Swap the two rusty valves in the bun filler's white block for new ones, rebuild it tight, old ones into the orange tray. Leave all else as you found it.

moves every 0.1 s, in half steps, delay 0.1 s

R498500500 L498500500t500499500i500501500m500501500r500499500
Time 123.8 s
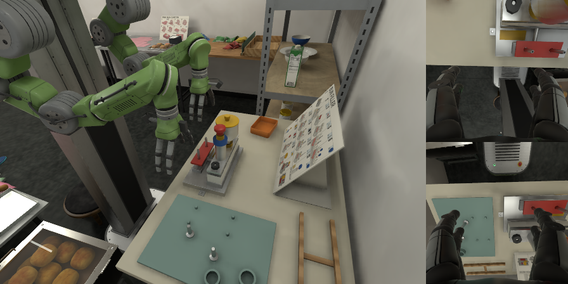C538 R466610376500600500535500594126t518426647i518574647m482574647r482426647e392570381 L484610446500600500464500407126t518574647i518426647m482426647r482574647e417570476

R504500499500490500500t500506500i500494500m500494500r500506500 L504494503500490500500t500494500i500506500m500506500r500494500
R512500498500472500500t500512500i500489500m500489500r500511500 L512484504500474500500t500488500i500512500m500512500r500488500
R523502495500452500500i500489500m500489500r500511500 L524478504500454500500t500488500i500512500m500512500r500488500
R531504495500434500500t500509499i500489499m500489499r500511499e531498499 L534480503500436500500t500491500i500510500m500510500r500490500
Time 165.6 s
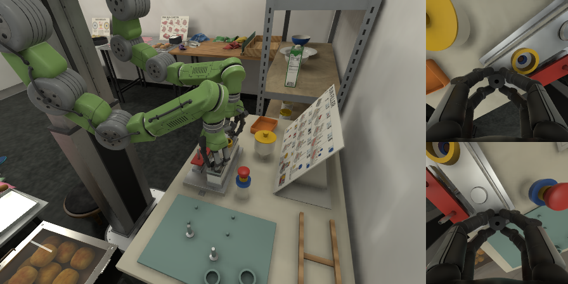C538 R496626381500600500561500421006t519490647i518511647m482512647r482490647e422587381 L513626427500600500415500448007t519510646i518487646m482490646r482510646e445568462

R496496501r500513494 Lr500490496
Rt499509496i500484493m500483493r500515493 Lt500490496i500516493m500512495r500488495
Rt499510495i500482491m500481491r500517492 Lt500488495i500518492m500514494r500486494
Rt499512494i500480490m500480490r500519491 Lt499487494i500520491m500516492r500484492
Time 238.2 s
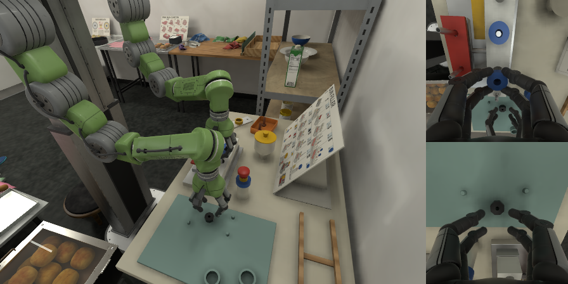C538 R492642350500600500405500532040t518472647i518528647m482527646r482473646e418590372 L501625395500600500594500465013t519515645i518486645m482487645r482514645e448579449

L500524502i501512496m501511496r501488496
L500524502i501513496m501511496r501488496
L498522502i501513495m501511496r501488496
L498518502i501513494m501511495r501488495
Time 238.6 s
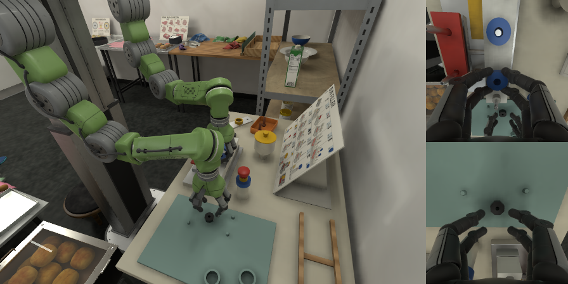C538 R492642350500600500405500532040t518472647i518528647m482527646r482473646e418590372 L501632395500600501594500465013t519514645i518486645m482486645r482514645e448581449

L498508502i501513494m501511495r501488495
L498502502i501513494m501511495r501488495
Li501513495m501511496r501489496
Li501513495m501511496r501489496
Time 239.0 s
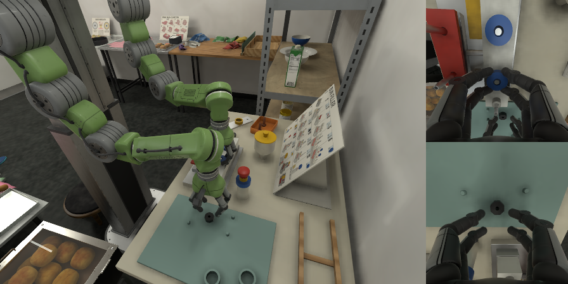C538 R492642350500600500405500532040t518472647i518528647m482527646r482473646e418590372 L501633395500600500594500465013t519514645i518486645m482486645r482514645e447582449

Lt499494498i501510497m501509497r501491497
Lt500498499i500503499m500503499r500497499
Lt500501500i500499500m500499500r500501500
Lt500501500r500501500
Lt500502500i500498500m500498500r500502500
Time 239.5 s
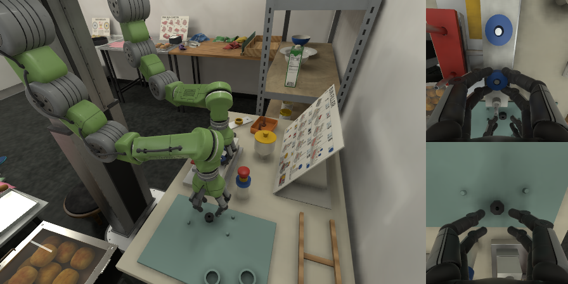C538 R492642350500600500405500532040t518472647i518528647m482527646r482473646e418590372 L501633395500600500594500465014t519515646i518485646m482485645r482514645e447582449

Lt500503500i500498500m500498500r500503500
Lt500507500i500494500m500493500r500507500
Lt500515501i500486501m500485501r500515501
Lt499516501i500483501m500483501r500517501
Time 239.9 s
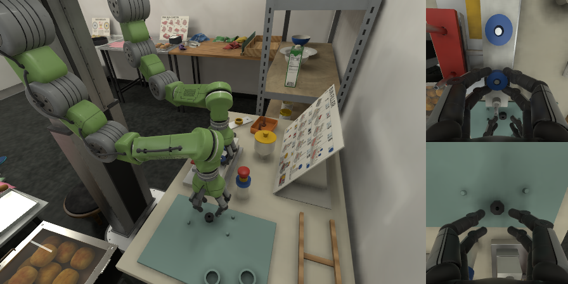C538 R492642350500600500405500532040t518472647i518528647m482527646r482473646e418590372 L501633395500600500594500465019t519518645i518483645m482483645r482517645e447582449

Lt499515501i500483501m500484501r500517501
Lt500504501i500487501m500487501r500513501
Lt500498500i500499500m500499500r500503500
Lt500495500i500504500m500504500r500496500
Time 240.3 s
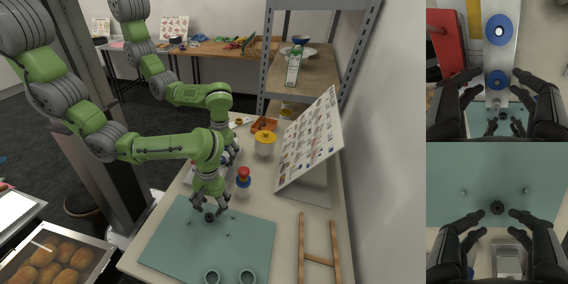C538 R492642350500600500405500532040t518472647i518528647m482527646r482473646e418590372 L501634395500600500594500465054t518535647i518465646m482465646r482535646e447582449

Li500506500m500506500r500494500
Lr500495500
hold
Lt500498500i500502500m500502500
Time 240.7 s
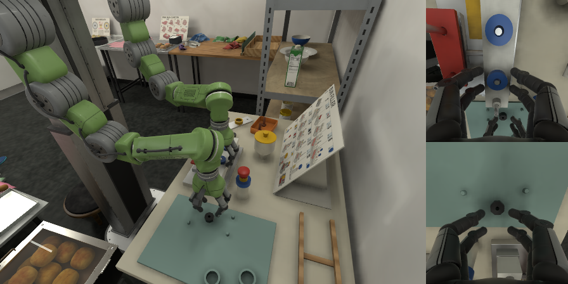C538 R492642350500600500405500532040t518472647i518528647m482527646r482473646e418590372 L501633395500600500594500465046t518531647i518469646m482469646r482531646e447582449

Lt500494499i500508499m500508499r500492499
Lt500490498i500514497m500514497r500486497
Lt500492498i500512497m500512497
L498498502i500507498m500507498r500492498
L498482502t500497500i500505499m500505499r500494499
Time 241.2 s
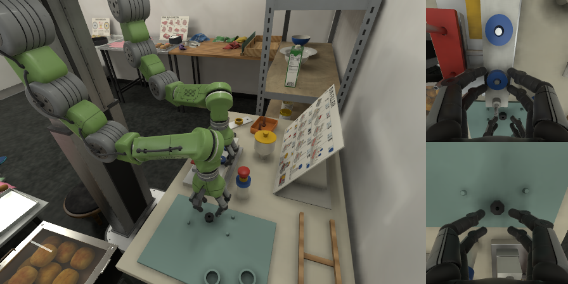C538 R492642350500600500405500532040t518472647i518528647m482527646r482473646e418590372 L501633395500600500594500465035t518525646i518474646m482474646r482528646e447582449

L499462504500502500500t500499500i500503500m500503500r500495500
L504446515500504500500t500506501i500494501m500494501r500504501
L507440533500506500500t500507501i500492501r500507501
L515446561500512500500t500506501i500493501m500493501
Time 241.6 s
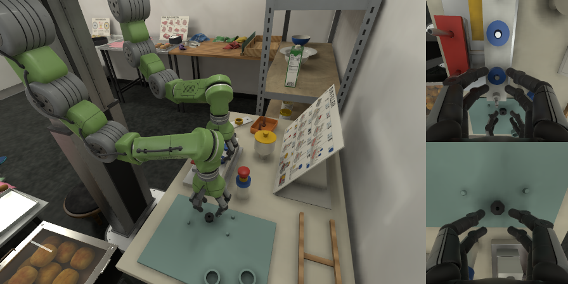C538 R492642350500600500405500532040t518472647i518528647m482527646r482473646e418590372 L501626396500600500593500464031t518524646i518477646m482477646r482524646e448579450

L523460587500520500500
L529478604502522502500
L529492612502524502500
L529506614502524500500
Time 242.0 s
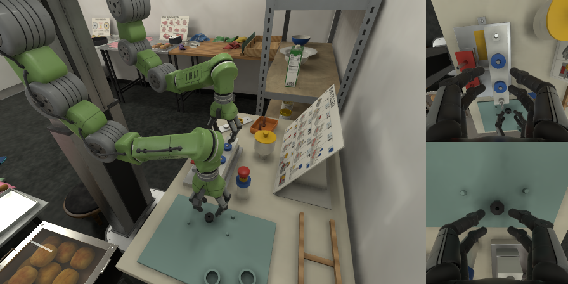C538 R492642350500600500405500532040t518472647i518528647m482527646r482473646e418590372 L507617416500600499587500450044t518530647i518470647m482470647r482530646e445575459

L529514612502524500500
L529520612502524500500
L530524610502524498500
L530526610502522498500
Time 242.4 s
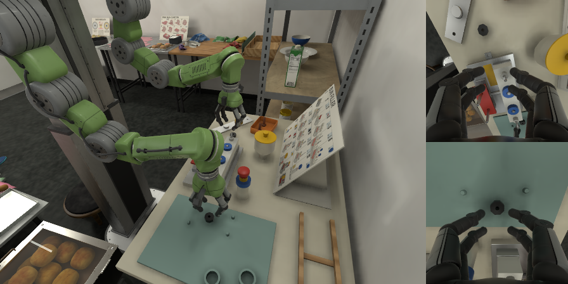C538 R492642350500600500405500532040t518472647i518528647m482527646r482473646e418590372 L513620437499600499578500437044t518530647i518470647m482470647r482530646e444576465

L528530609502522500500
L528534607500524500500
L528538606500524498500
L527542603502522498500
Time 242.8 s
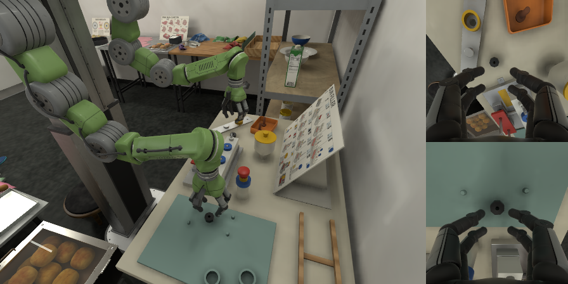C538 R492642350500600500405500532040t518472647i518528647m482527646r482473646e418590372 L520627460499600499566500425044t518530647i518470647m482470647r482530646e445577470

L525544599502520498500
L523544588502518498500
L517540571502516498500
L511536548503510496500
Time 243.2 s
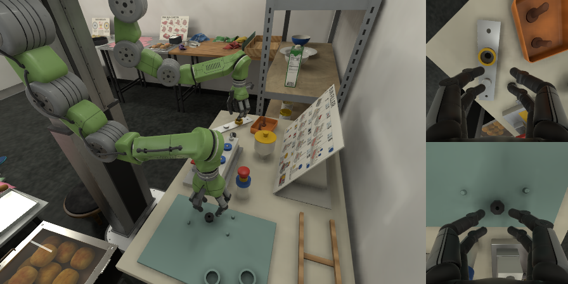C538 R492642350500600500405500532040t518472647i518528647m482527646r482473646e418590372 L526637483499600499552500415044t518530647i518470647m482470647r482530646e450578476

L506530529501506496500
L502516512
hold
L498498500
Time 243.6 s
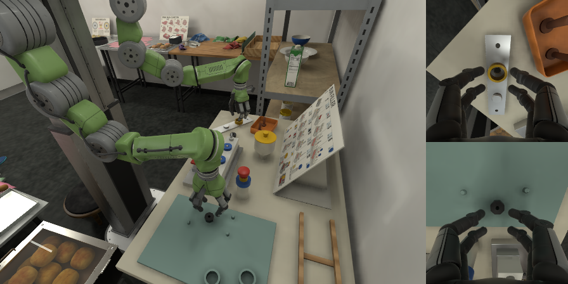C538 R492642350500600500405500532040t518472647i518528647m482527646r482473646e418590372 L528643488500600499549500413044t518530647i518470647m482470647r482530646e451579477

hold
hold
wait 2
L496498497
hold
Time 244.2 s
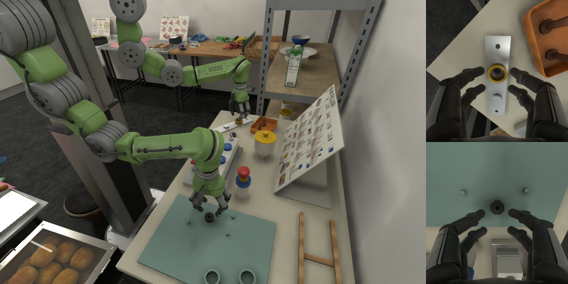C538 R492642350500600500405500532040t518472647i518528647m482527646r482473646e418590372 L528643488500600500549500413044t518530647i518470647m482470647r482530646e451580477

hold
hold
L500510500
L500520500500498500500
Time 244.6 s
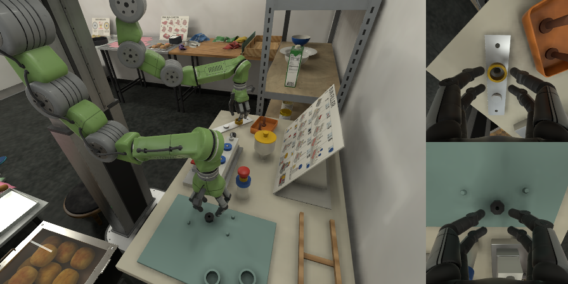C538 R492642350500600500405500532040t518472647i518528647m482527646r482473646e418590372 L528643488500600500549500413044t518530647i518470647m482470647r482530646e451580477

L498526500
L498528500500498500500
L498524500
L498516500
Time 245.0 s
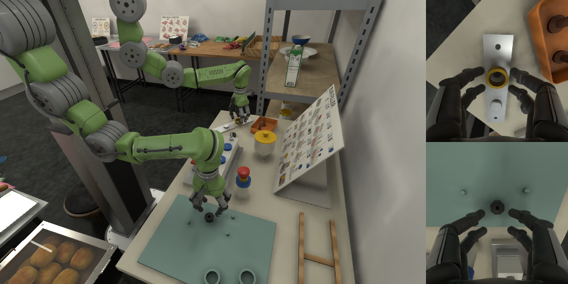C538 R492642350500600500405500532040t518472647i518528647m482527646r482473646e418590372 L528649488500600500550500413044t518530647i518470647m482470647r482530646e451581477

hold
hold
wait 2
Lt500494500i500506500m500506500r500495500
Lt500488500i500511500m500511500r500489500
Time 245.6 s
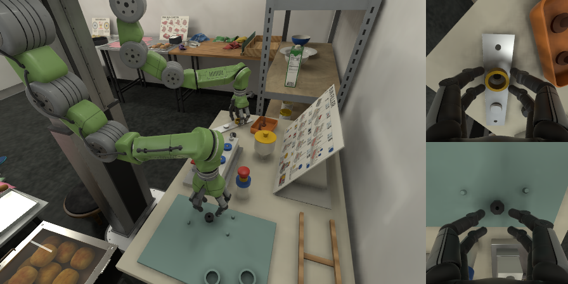C538 R492642350500600500405500532040t518472647i518528647m482527646r482473646e418590372 L528651488500600500550500413044t518530647i518470647m482470647r482530646e451582477

Lt500488500i500512500m500512500r500489500
Lt500488500i500512500m500512500r500488500
Lt500494498i500508498m500508498r500493498
Lt500481491i500526487m500528487r500474488
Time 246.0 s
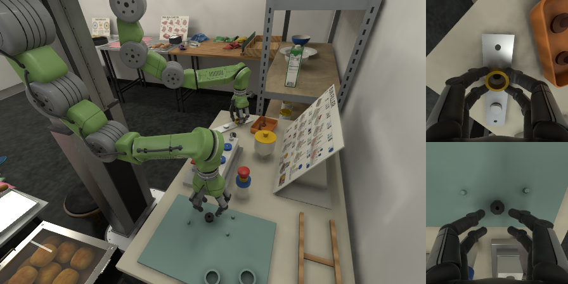C538 R492642350500600500405500532040t518472647i518528647m482527646r482473646e418590372 L528650488500600500550500413024t518520647i518480647m482479647r482521647e451582477

Lt500469482i500542473m500543472r500458474
Lt500466479i500545468m500547467r500454469
Li500544470m500545469r500456470
Lt498469481
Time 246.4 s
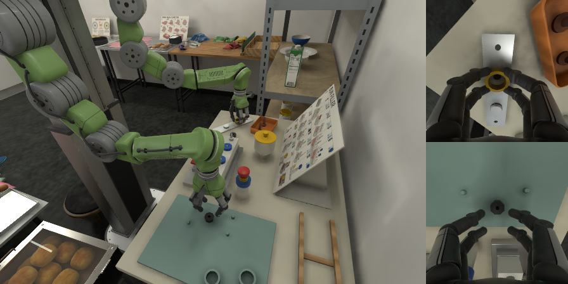C538 R492642350500600500405500532040t518472647i518528647m482527646r482473646e418590372 L528651488500600500550500413018t520516645i518483645m482482646r482519645e451582477

hold
Lt497470483r500456471
hold
L498496500
L498492500
L496478497
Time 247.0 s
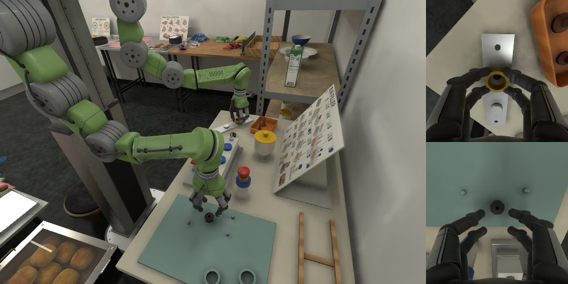C538 R492642350500600500405500532040t518472647i518528647m482527646r482473646e418590372 L528651488500600500550500413017t520515645i518483645m482482646r482519645e451582477

L497462495
L496444487500498500500
L490428470500494500500
L484422445500486500500
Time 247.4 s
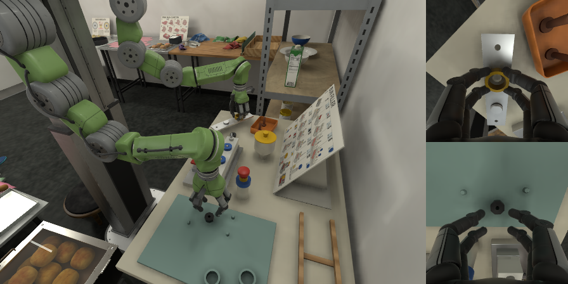C538 R492642350500600500405500532040t518472647i518528647m482527646r482473646e418590372 L527642486500600500551500414017t520515645i518483645m482482646r482519645e450580477

L478420422500480502500
L474426405500476502500
L473436397500472502500i501544470m501544470r501456470
L472446393498470502500t497471483i501544470m501544470r501456470
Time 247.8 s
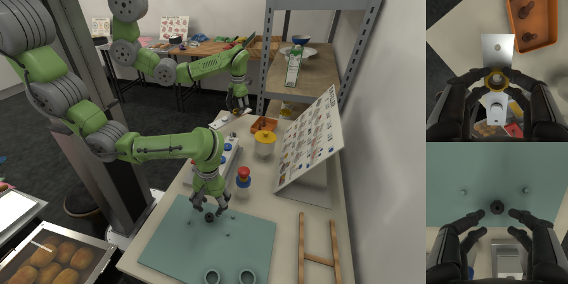C538 R492642350500600500405500532040t518472647i518528647m482527646r482473646e418590372 L522624466501600501566500425017t520515645i518483645m482482646r482519645e445576471

L471450388498470502500i501544470m501544470r501456470
L469456386498470502500i501544470m501544470r501456471
L467462384498470502500i501544470m501544470r501456471
L467470384498470502500i502544470m502544470r502456471
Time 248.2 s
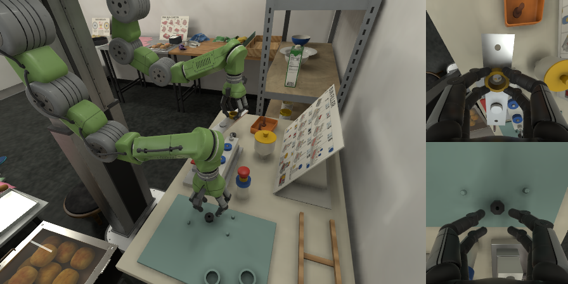C538 R492642350500600500405500532040t518472647i518528647m482527646r482473646e418590372 L516616445501600501579500439017t520515645i518483645m482482646r482519645e445574467

L467478384498468502500i502544470m502544470r502456471e514490464
L470490390498470502500i502544470m502544470r502456471e514490464
L474504405498476502500i502544470m502544470r502456471e513496466
L478518432498482502500i502544470m502545469r502456470
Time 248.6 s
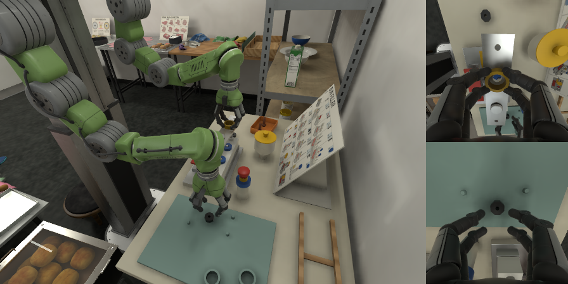C538 R492642350500600500405500532040t518472647i518528647m482527646r482473646e418590372 L510613421501600501591500458017t520516645i518483645m482482646r482519645e446572460

L488526462498490502500i502544470m502545469r502456470
L494524485498496500500i502544470m502545469r502456470
L496512497498498500500i502544470m502545469r502456470
Li502544470m502545469r502456470
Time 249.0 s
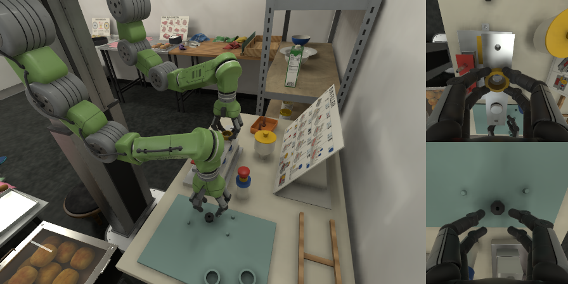C538 R492642350500600500405500532040t518472647i518528647m482527646r482473646e418591372 L508618413500600501593500464017t520516645i518483645m482482646r482519645e447575456

Li502544470m502545469r502456470
Li502544470m502545469r502456470
L500498502i502544470m502545469r502456470
L500500502498502500500i502544470m502545469r502456470
L499506504i502544470m502545469r502456470
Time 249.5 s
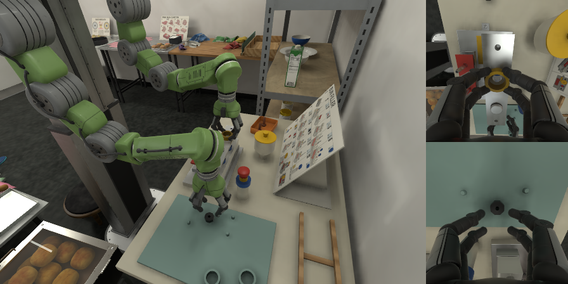C538 R492642350500600500405500532040t518472647i518528647m482527646r482473646e418591372 L508619413500600501593500464017t520516645i518483645m482482646r482519645e447575457

L499512504i503544470m503545469r503456470
L500516502i503544470m503545469r503456470
L498516500i503544470m503545469r503456470
L498516502i503544470m503545469r503456470
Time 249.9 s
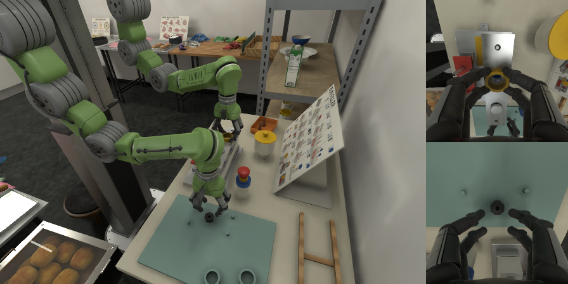C538 R492642350500600500405500532040t518472647i518528647m482527646r482473646e418591372 L508622414500600500593500464017t520516645i518483645m482482646r482519645e447577457

L498516502i503544470m503545469r503456470
L498516502i503544470m503545469r503456470
L498516502i503544470m503545469r503456470
L498512502i503544470m503545469r503456470
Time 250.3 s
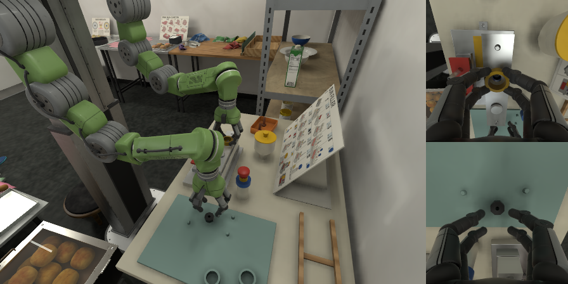C538 R492642350500600500405500532040t518472647i518528647m482527646r482473646e418591372 L508626414500600500593500464017t520516645i518483645m482482646r482519645e446579457

Li503544470m503545469r503456470
Li503544470m503545469r503456470
Lt497471484i503544470m503545469r503456470
Li503544470m503545469r503456470
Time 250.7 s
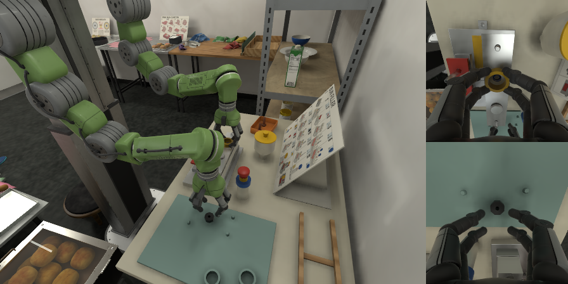C538 R492642350500600500405500532040t518472647i518528647m482527646r482473646e418591372 L508628414500600500593500464017t519516645i518483645m482482646r482519645e446580458

Li503544470m503545469r503456470
Li503544470m503545469r503456470
L498498502i504544470m503545469r504456470
Li504544470m504545469r504456470
Lt496471484i504544470m504545469r504456470
Li504544470m504545469r504456470
Li504544470m504545469r504456470
Li504544470m504545469r504456470
L498500502t498477489i503535480m503536479r503464480
Lt499492497i501513495m501514495r501486495
Lt500501500i500499500m500500501r500500501
Lt500501500i500499500m500499500r500501500
Lt500501500i500499500m500499500r500501500
Lt499501499i500499499m500498499r500501499
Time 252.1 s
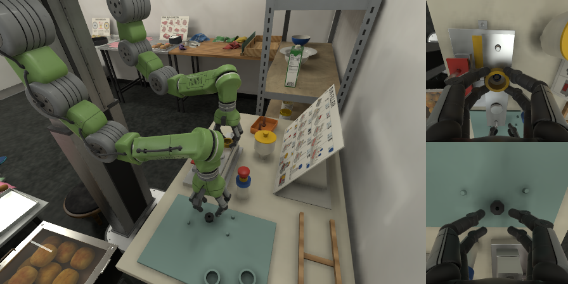C538 R492642350500600500405500532040t518472647i518528647m482527646r482473646e418591372 L508628414500600500593500464023t520519646i518480646m482479646r482521646e446580458

Lt499506500i500494500m500495500r500505500
Lt499510500i500490500m500492500r500509500
Lt499511501i500490501m500491500r500510500
Lt499506501i500495501m500495501r500505501
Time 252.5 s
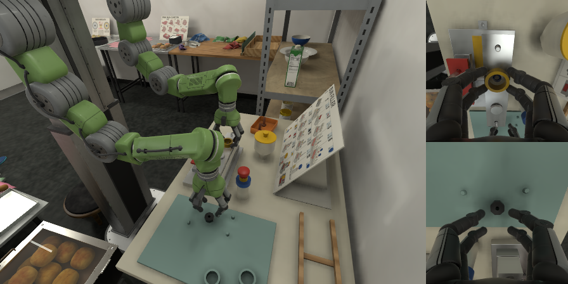C538 R492642350500600500405500532040t518472647i518528647m482527646r482473646e418591372 L508628414500600500593500464040t519528646i518472646m482472646r482529646e446580458

Lt499501500m500499500r500500501
Lt500499500
Li500501500m500501500r500498500
hold
L500496502
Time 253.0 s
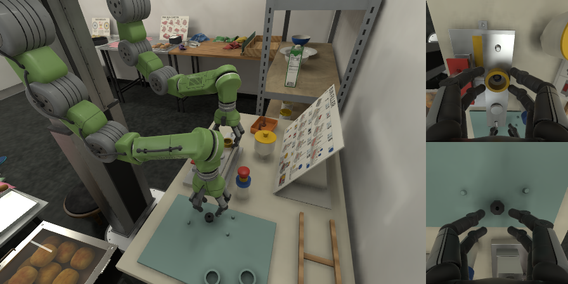C538 R492642350500600500405500532040t518472647i518528647m482527646r482473646e418591372 L508628414500600500593500464043t518529646i518471647m482471646r482529647e446580458

L498482502
L497466504500498500500
L502456514500486500500
L507456531500468500500
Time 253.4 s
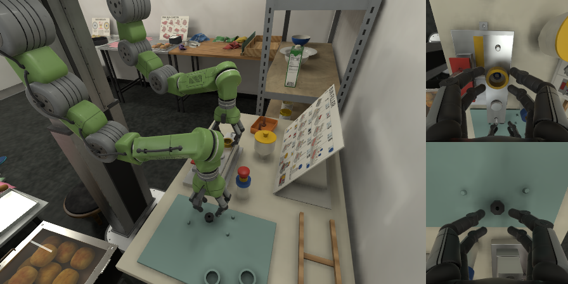C538 R492642350500600500405500532040t518472647i518528647m482527646r482473646e418591372 L508624414500600500593500464042t519529646i518471647m482471647r482529647e446578458

L514470553500446500500
L522486570502428500500
L524504583502416502500
L525518587500410502500
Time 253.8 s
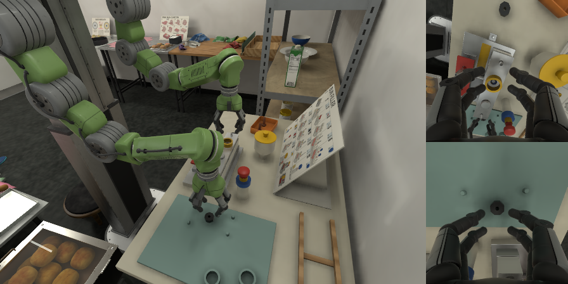C538 R492642350500600500405500532040t518472647i518528647m482527646r482473646e418591372 L512618425500600500600500501042t519529646i518471647m482471647r482529647e446577461

L525532589500408500500
L525542587502410500500
L523556585502414500500
L521566576502420498500
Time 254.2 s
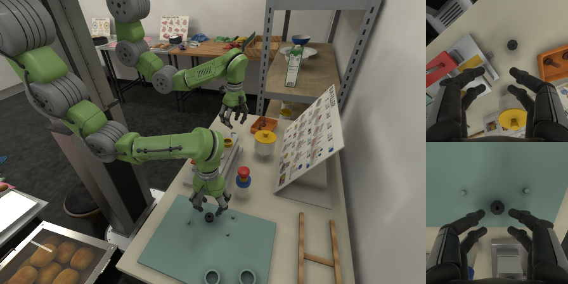C538 R492642350500600500405500532040t518472647i518528647m482527646r482473646e418591372 L518624444499600499576501564042t519529646i518471647m482471647r482529647e447583466

L515570559502438498500
L508566540500460498500
L503554521500478498500
L501538508500490498500
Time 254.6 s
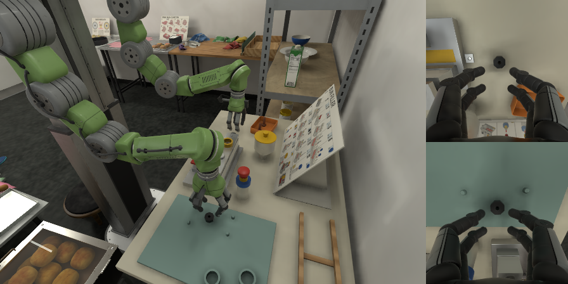C538 R492642350500600500405500532040t518472647i518528647m482527646r482473646e418591372 L521639457499600500539501592042t519529646i518471647m482471647r482529647e447589469

L500520502
hold
hold
hold
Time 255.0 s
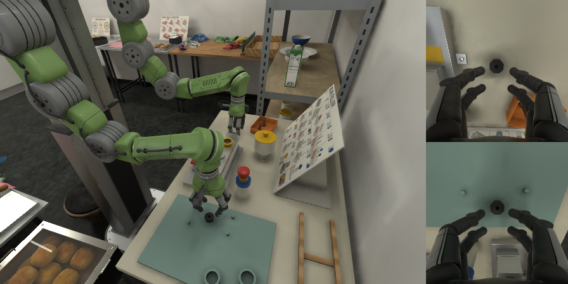C538 R492642350500600500405500532040t518472647i518528647m482527646r482473646e418591372 L522645458500600500534500594042t519529646i518471647m482471647r482529647e446591470

hold
R498510500 L498510500
R498522500 L498522500
R498528500 L498528498
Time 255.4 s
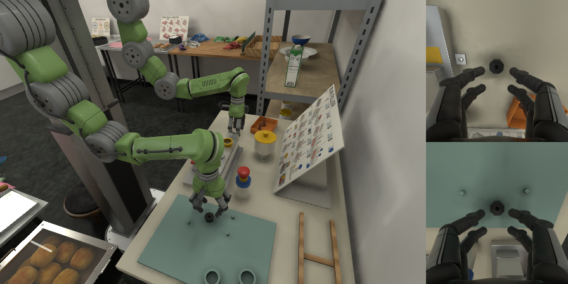C538 R492645350500600500405500532040t518472647i518528647m482527646r482473646e418591372 L522647458500600500535500594042t519529646i518471647m482471647r482529647e446591470

R498528500500502500500 L498528500
R496524501 L496522499
R496514501 L498516500
R496506501
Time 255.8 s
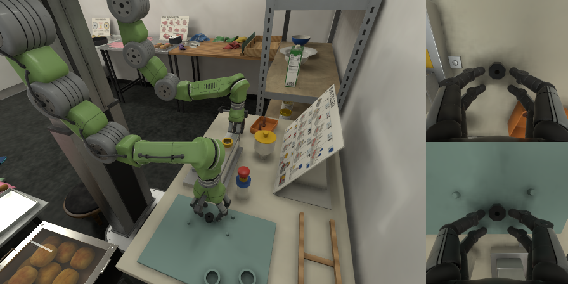C538 R492650350500600500406500533040t518472647i518528647m482527646r482473646e418591372 L522652458500600500535500594042t519529646i518471647m482471647r482529647e445592470

R498502500
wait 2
Rt500503500i500497500m500498501r500502501 Lt500498500i500503500m500503500r500497500
Rt500508500i500491500m500492501r500507501 Lt500492500i500509500m500508500r500491500
Rt500512500i500488500m500489500r500511500 Lt500489500i500512500m500512500r500488500
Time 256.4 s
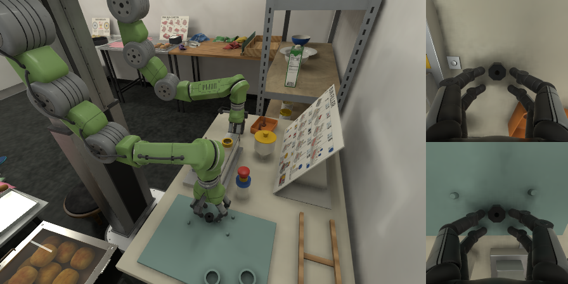C538 R492650350500600500406500533039t518472647i518528647m482527646r482473646e418592372 L522652458500600500535500594042t519529646i518471647m482471647r482529647e445592470

Rt500502499i500497499m500497499r500503499 Lt500489500i500511500m500512500r500489500
Rt500505498i500492497m500492497r500508497 Lt500498500i500505499m500505499r500495499
Rt500509496i500486494m500489495r500511495 Lt500495498i500510496m500507497r500492497
Rt500512496i500483494m500485495r500515495 Lt500491495i500516493m500511494r500488494
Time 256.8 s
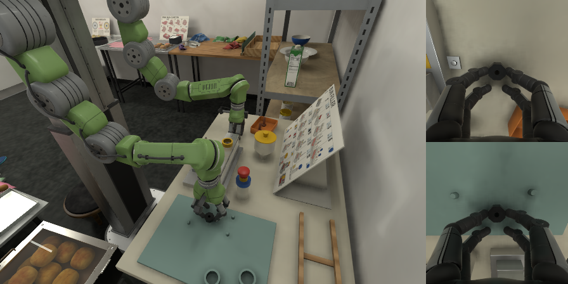C538 R492650350500600500406500533027t518478646i518521646m482520646r482480646e418592372 L522652458500600500535500594026t519521647i518479648m482483647r482517647e445592470

Lt500489496i500516494m500511495r500488495
Rt500512496 Lt500486495i500517494m500510496r500490496
Lm500505499
Ri500484495 Lt500487496r500497499
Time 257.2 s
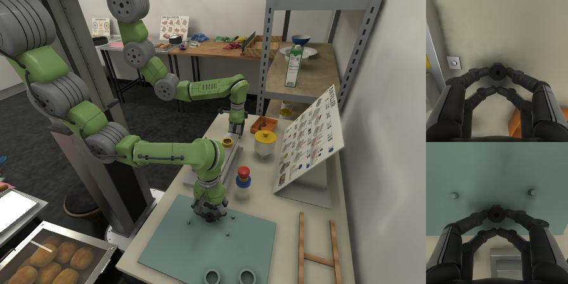C538 R492650350500600500406500533025t518480646i518520646m482507642r482493642e418592372 L522652458500600500535500594025t519521646i518481646m482493642r482506642e445592470

Lr500497499
hold
R498494500500498500500 L498496500
R498478502500496500500 L496480499
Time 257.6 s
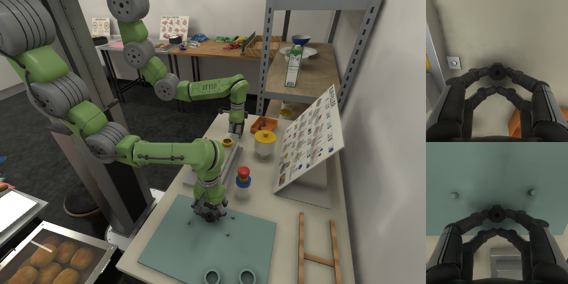C538 R492650350500600500406500533025t518480646i518520646m482507642r482493642e418592372 L522652458500600500535500594024t519520646i518480646m482493642r482506642e445592470

R497460506500488500500 L496460497502494500500
R498448516500464500500 L494442489502470500500
R498442526500438500500 L489432478500444500500
R499442534500416500500 L486432470500422500500
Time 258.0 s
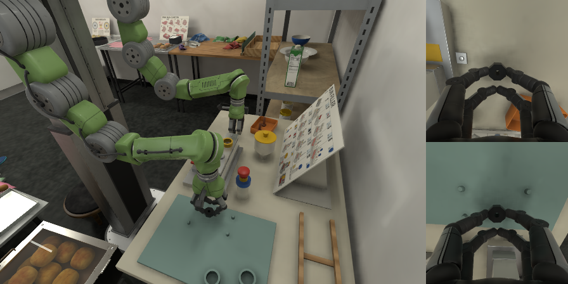C538 R492643351500600500402500520025t518480646i518520646m482507642r482493642e418591373 L521645457500600501525499597024t519520646i518480646m482493642r482506642e445591469

R500446538500404500500 L485436463500408502500
R500452540500400502500 L484444461500402502500
R500456542500398502500 L484450461500400500500
R500458542502398500500e505488507 L484456461500400500500e506484489
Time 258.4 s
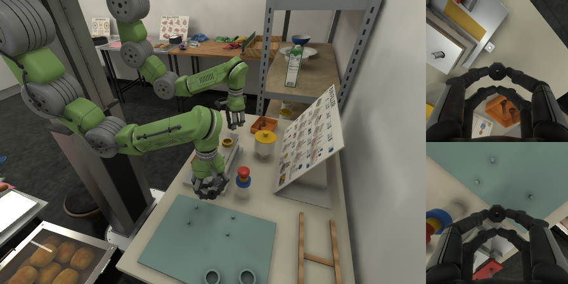C538 R492631359500600499411500454025t518480646i518520646m482507642r482493642e418588375 L518631449500600501462500592024t519520646i518480646m482493642r482506642e446589467

R500460540502398500500e505498505 L484460461498400502500e502472490
R500464540500398500500 L484466461498400500500
R500468542500400502500 L483470463500402500500
R498474540500402502500 L483474463500404500500
